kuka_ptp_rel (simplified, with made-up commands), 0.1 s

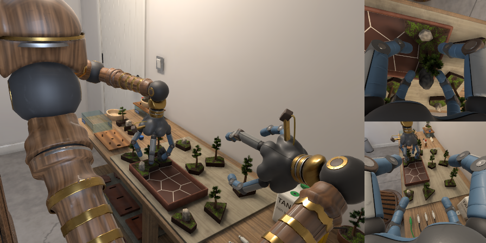R joints 93 49 -66 109 121 -91 77, 533 -393 336, 23 91 -34, 62 -41 -67, 132, tips 0 -76 179, 75 0 179, 0 76 179, -75 0 179. L joints 42 72 -98 120 73 -95 46, 526 103 100, -6 4 -100, -83 55 7, 80, tips 0 50 179, 50 0 179, 0 -50 179, -50 0 179. Torso joints 398. Base. Camera -12 -808 690, 56 74 -38, 81 -58 6

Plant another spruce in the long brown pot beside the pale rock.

R: GRIP(132.5)
L: PTP_REL {A1 -0.21, A2 0.84, A3 1.20, A4 0.49, A5 1.29, A6 -0.65, A7 -0.06}
L: GRIP(80.2)
